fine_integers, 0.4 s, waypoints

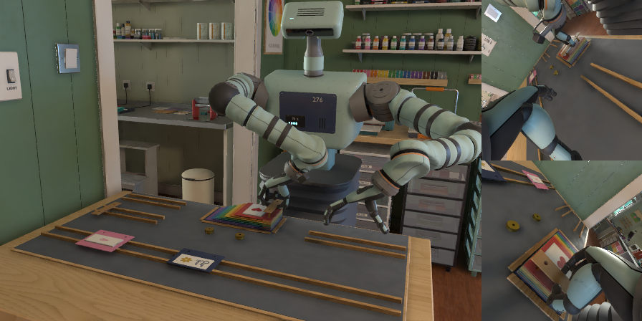R 380 -16 837, -1 -2 -100, 0 -100 2, 11, tips 14 22 91, 14 55 92, 5 36 55. L 522 232 876, 9 -1 -100, -1 100 -1, 81, tips 13 26 94, 18 -104 95, 3 -105 96. Base. Camera 1478 342 1267, -89 -37 -24, -39 92 2
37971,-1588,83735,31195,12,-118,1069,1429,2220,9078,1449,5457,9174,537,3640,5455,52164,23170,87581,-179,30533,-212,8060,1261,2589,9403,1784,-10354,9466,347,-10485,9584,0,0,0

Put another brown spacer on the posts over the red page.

37971,-1588,83535,31074,158,-60,0,1446,2383,8930,1557,5071,9008,535,3639,5504,52208,23183,87552,-181,30535,-219,8060,1260,2600,9398,1775,-10440,9473,349,-10488,9578,24,-1,0
